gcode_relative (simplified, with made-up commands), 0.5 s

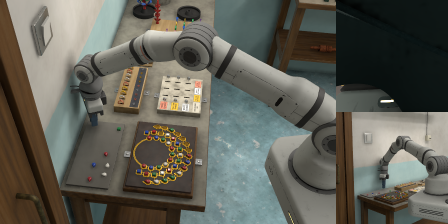R 670 -373 37, 4 -1 -100, 22 -98 2, 11. Base. Camera 597 565 995, -14 -70 -70, -99 16 3

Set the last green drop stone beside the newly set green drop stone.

G91 G1 X-56.4 Y17.9 Z18.9 A1.1 B0.9 C-39.1 S0.1
